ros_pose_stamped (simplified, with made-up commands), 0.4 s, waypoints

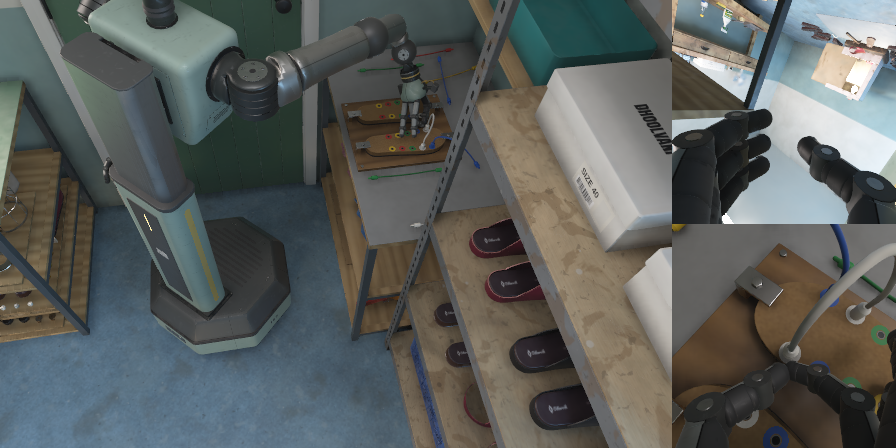R 605 -454 830, -16 -55 -82, -99 10 13, 0, tips 0 -5 139, 23 88 140, 0 7 144, -23 92 138. L -80 305 652, -99 -9 -6, 11 -95 -30, 22, tips 0 21 145, 23 -19 147, 0 -19 147, -23 -19 147. Base. Camera -578 -865 2089, 46 28 -84, 57 -82 4
right_pose: {position: {x: 0.6052, y: -0.4536, z: 0.8300}, orientation: {x: 0.655, y: -0.693, z: 0.154, w: 0.260}}
right_gripper: {position: 0.0000}
right_thumb: {thumb_x: 0.0000, thumb_y: -0.0045, thumb_z: 0.1389}
right_index: {index_x: 0.0230, index_y: 0.0876, index_z: 0.1403}
right_middle: {middle_x: 0.0000, middle_y: 0.0071, middle_z: 0.1435}
right_ring: {ring_x: -0.0230, ring_y: 0.0918, ring_z: 0.1381}
left_pose: {position: {x: -0.0798, y: 0.3049, z: 0.6519}, orientation: {x: -0.714, y: -0.143, z: 0.681, w: 0.072}}
left_gripper: {position: 0.0217}
left_thumb: {thumb_x: 0.0000, thumb_y: 0.0207, thumb_z: 0.1451}
left_index: {index_x: 0.0230, index_y: -0.0188, index_z: 0.1468}
left_middle: {middle_x: 0.0000, middle_y: -0.0188, middle_z: 0.1468}
left_ring: {ring_x: -0.0230, ring_y: -0.0188, ring_z: 0.1468}
base: {forward: 0.0000, left: 0.0000, turn_left: 0.000}

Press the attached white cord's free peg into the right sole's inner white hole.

right_pose: {position: {x: 0.6067, y: -0.4530, z: 0.8337}, orientation: {x: 0.655, y: -0.694, z: 0.155, w: 0.257}}
right_gripper: {position: 0.0241}
right_thumb: {thumb_x: 0.0000, thumb_y: -0.0210, thumb_z: 0.1449}
right_index: {index_x: 0.0230, index_y: 0.1024, index_z: 0.1290}
right_middle: {middle_x: 0.0000, middle_y: 0.0206, middle_z: 0.1467}
right_ring: {ring_x: -0.0230, ring_y: 0.1028, ring_z: 0.1292}
left_pose: {position: {x: -0.0800, y: 0.3052, z: 0.6517}, orientation: {x: -0.714, y: -0.143, z: 0.681, w: 0.071}}
left_thumb: {thumb_x: 0.0000, thumb_y: 0.0213, thumb_z: 0.1451}
left_index: {index_x: 0.0230, index_y: -0.0185, index_z: 0.1470}
left_middle: {middle_x: 0.0000, middle_y: -0.0185, middle_z: 0.1470}
left_ring: {ring_x: -0.0230, ring_y: -0.0185, ring_z: 0.1470}
base: {forward: 0.0002, left: 0.0001, turn_left: -0.001}
